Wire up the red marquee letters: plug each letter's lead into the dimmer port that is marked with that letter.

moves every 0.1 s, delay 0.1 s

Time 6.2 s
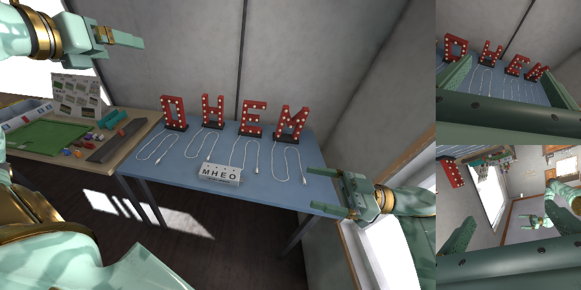C541 R563594316406509532468497405110e594603230 L446520357539529587592477467110e383563297 E530541

R499499500e497480498 L500481500e500481498
Re497480499 L500483500e500483498
R500499499e497482499 L500484500e500485499
Re498485500 L500486500e500487500
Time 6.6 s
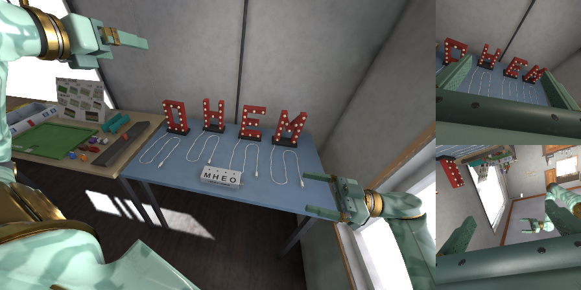C541 R564603318406509532468497405110e593603232 L447521359539529587592477467110e384563299 E530541

Re498488500 L500487499e500488500
Re499490501 L500489500e500490500
Re499492500 L500491500e500492500
L500494500e501495501
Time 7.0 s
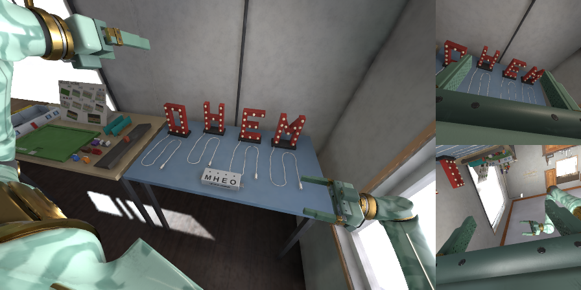C541 R565608319406509532468497405110e593602233 L447521360539529587592477467110e384563300 E530541

L500496499
hold
L500499500
R500498500
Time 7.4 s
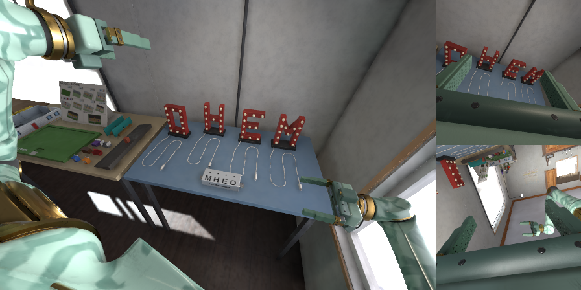C541 R565609319406509532468497405110e593601233 L447521360539529587592477467110e385563300 E530541

hold
hold
hold
B502501504
B505504509
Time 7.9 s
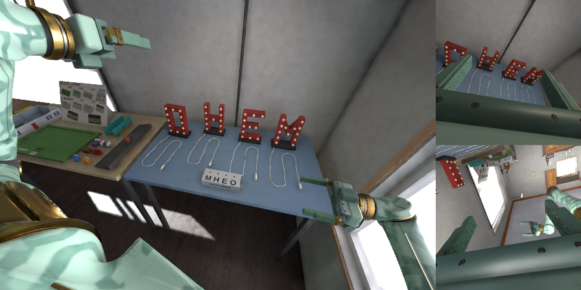C541 R565608319406509532468497405110e593601233 L447521360539529587592477467110e385563300 E530541

B508506514
B511508519
B514510525
B516512529
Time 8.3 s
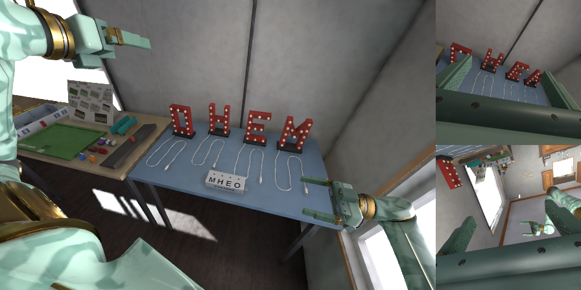C541 R565608319406509532468497405110e593601233 L447521360539529587592477467110e385563300 E530541

B519514534
B521516538
B523518542
L499500500 B525520546
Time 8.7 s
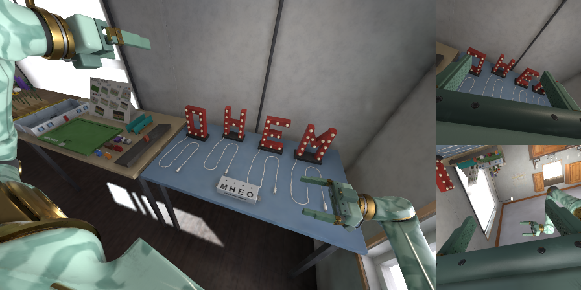C541 R565608319406509532468497405110e593601233 L447521360539529587592477467110e385563300 E530541

B527521549
B528522552
B529523554
B531524556
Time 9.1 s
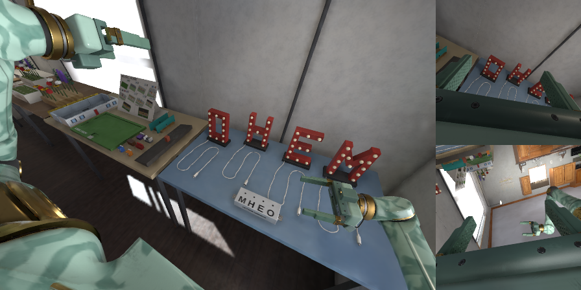C541 R565608319406509532468497405110e593601233 L447521360539529587592477467110e385563300 E530541

B531524556
B532525558
B532525559
B531525558
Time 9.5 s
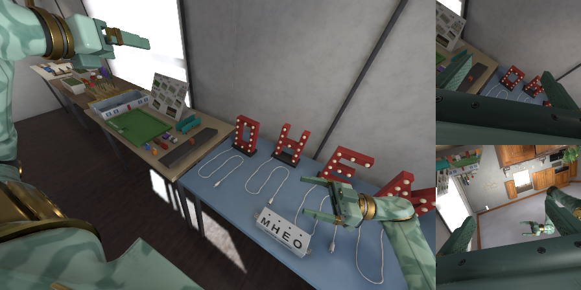C541 R565608319406509532468497405110e593601233 L447521360539529587592477467110e385563300 E530541

B531524557
B530524555
B529523554
B528522552
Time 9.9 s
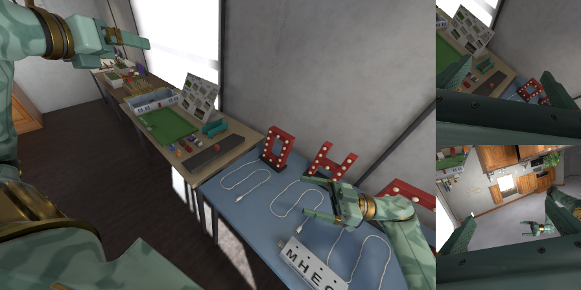C541 R565608319406509532468497405110e593601233 L447521360539529587592477467110e385563300 E530541

B527521550
B525520545
B524518542
B521516538
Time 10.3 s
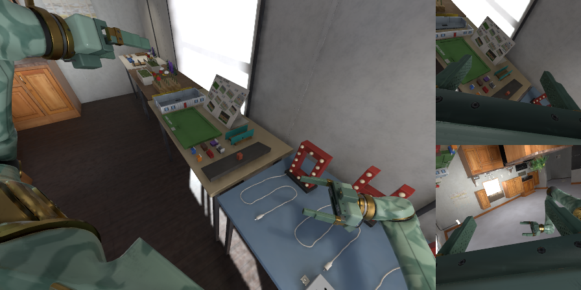C541 R565608319406509532468497405110e593601233 L447521360539529587592477467110e385563300 E530541

B519514534
B517512530
B514510525
B511508520
